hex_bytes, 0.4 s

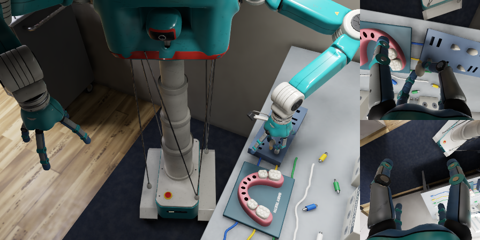R -309 583 444, 0 100 0, 100 0 -5, 126, tips 0 -73 123, 72 0 123, 0 72 123, -72 0 123. L 280 863 624, -1 100 0, -44 0 90, 14, tips 0 14 123, 79 0 121, 0 -14 122, -85 0 117. Base. Camera 988, -3 76 65, 100 3 0

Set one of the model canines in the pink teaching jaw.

7FB800802800800800000800800800800800800800800800800800800B8361784B7F88039DFFEE800800800800800800800800800800800800800800800
